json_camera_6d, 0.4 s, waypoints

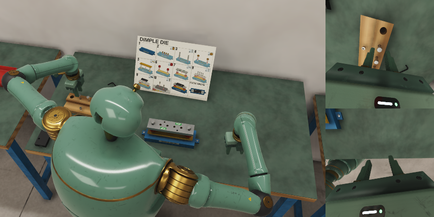R 311 184 1350, 0 61 79, 100 -2 2, 49. L -444 -87 1650, -1 61 79, 26 -77 59, 30. Base. Camera 1352, 0 -61 -79
{"right": {"position": [0.311, 0.184, 1.350], "rotation": [-0.033, -0.792, 0.609, 0.999, -0.024, 0.023], "gripper": 0.049}, "left": {"position": [-0.444, -0.087, 1.650], "rotation": [-0.966, -0.209, 0.153, 0.259, -0.767, 0.588], "gripper": 0.030}, "base": [0.000, 0.000, 0.000]}

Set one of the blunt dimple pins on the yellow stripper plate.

{"right": {"position": [0.311, 0.184, 1.350], "rotation": [-0.033, -0.792, 0.609, 0.999, -0.023, 0.024], "gripper": 0.049}, "left": {"position": [-0.445, -0.073, 1.666], "rotation": [-0.966, -0.209, 0.153, 0.259, -0.767, 0.587], "gripper": 0.030}, "base": [0.000, 0.000, 0.000]}
